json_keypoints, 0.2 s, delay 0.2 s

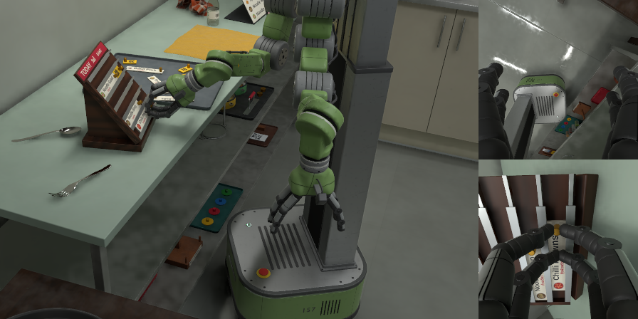R 488 -17 62, 76 -22 -62, -59 17 -79, 4, tips 19 -11 146, 18 9 146, -18 6 146, -18 -4 146. L 186 583 90, 0 0 -100, 100 -8 0, 126, tips 18 74 147, 18 -74 147, -18 -74 147, -18 74 147. Base. Camera 549 1551 927, -17 -81 -56, -98 18 4
{"right": {"points": [397.7, 9.6, 135.7, 495.4, -19.4, 71.1, 481.4, -15.4, 52.5], "thumb": [18.9, -11.0, 145.9], "index": [18.4, 8.6, 145.8], "middle": [-18.4, 5.9, 145.6], "ring": [-18.4, -3.8, 145.9]}, "left": {"points": [186.3, 583.1, 209.8, 259.2, 577.7, 89.8, 113.5, 589.2, 89.7], "thumb": [18.4, 74.0, 146.6], "index": [18.4, -74.1, 146.5], "middle": [-18.4, -74.1, 146.5], "ring": [-18.4, 74.1, 146.5]}, "base": [0.0, 0.0, 0.000]}

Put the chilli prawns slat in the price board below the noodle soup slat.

{"right": {"points": [405.4, 35.5, 136.3, 502.0, 7.6, 70.1, 490.1, 11.0, 54.3], "thumb": [18.8, 9.4, 135.2], "index": [18.4, -20.7, 128.1], "middle": [-18.4, -23.6, 127.7], "ring": [-18.4, 25.6, 126.3]}, "left": {"points": [185.8, 583.0, 209.9, 258.8, 577.5, 90.0, 113.1, 589.0, 89.8]}, "base": [-0.1, 0.0, 0.000]}
